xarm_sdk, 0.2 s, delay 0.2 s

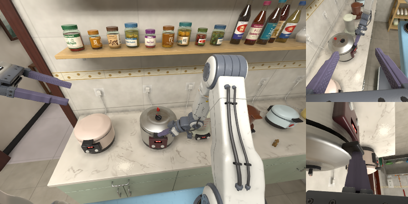R 688 -105 217, 28 63 -73, -87 49 9, 0. L 572 208 622, 22 -79 -57, -96 -27 0, 80. Camera 245 -10 827, 77 -9 -63, -12 -99 0
right.set_servo_cartesian([688.1, -104.9, 216.6, 173.2, 42.8, -123.8])
right.set_gripper_position(0)
left.set_servo_cartesian([572.0, 208.5, 622.0, 180.0, -55.2, -74.3])
left.set_gripper_position(850)

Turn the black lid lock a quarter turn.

right.set_servo_cartesian([691.1, -104.7, 230.7, 173.4, 40.0, -125.1])
right.set_gripper_position(159)
left.set_servo_cartesian([572.0, 208.4, 622.1, 180.0, -55.2, -74.3])
